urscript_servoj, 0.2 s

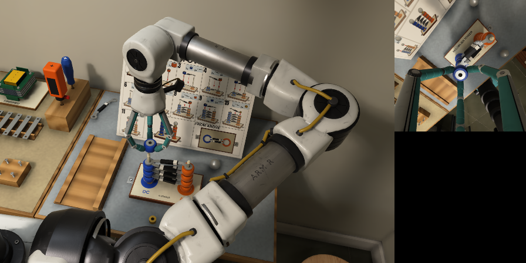R joints 120 48 -100 116 -73 90 57, 427 -132 180, 1 0 -100, -99 -16 -1, 27, tips 0 -20 199, 18 11 199, -16 10 199. Torso joints 268. Base. Camera -137 -253 870, 68 0 -74, 10 -99 9
servoj([2.0926, 0.8419, -1.7410, 2.0214, -1.2755, 1.5776, 0.9958])
rq_move(216)
set_thumb([0.000, -0.020, 0.199])
set_index([0.018, 0.011, 0.199])
set_middle([-0.016, 0.010, 0.199])
set_torso([0.268])
set_base([0.000, 0.000, 0.0000])

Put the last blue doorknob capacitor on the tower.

servoj([2.0898, 0.8350, -1.7515, 2.0319, -1.2739, 1.5635, 1.0578])
rq_move(237)
set_thumb([0.000, -0.008, 0.195])
set_index([0.005, 0.003, 0.194])
set_middle([-0.002, 0.000, 0.194])
set_base([0.000, 0.000, 0.0002])
